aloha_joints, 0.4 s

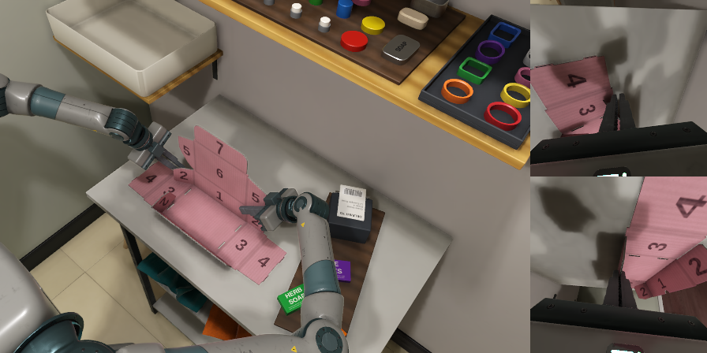R joints 63 37 -70 83 -70 62 -58, 662 -76 60, -4 75 -66, -100 -1 5, 3. L joints 75 49 -91 111 -121 56 -21, 655 190 39, 42 -28 -86, 90 6 42, 6. Torso joints 680. Base. Camera 88 -530 1142, 51 35 -78, 62 -78 6
[1.312, 0.861, -1.586, 1.944, -2.114, 0.985, -0.368, 0.04, 1.105, 0.644, -1.219, 1.442, -1.225, 1.086, -1.006, 0.02, 0.680, 0.000, 0.000, 0.000]

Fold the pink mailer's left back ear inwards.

[1.241, 0.788, -1.582, 2.139, -2.421, 1.108, -0.067, 0.06, 1.104, 0.641, -1.223, 1.438, -1.230, 1.085, -1.006, 0.00, 0.679, 0.000, 0.000, 0.000]
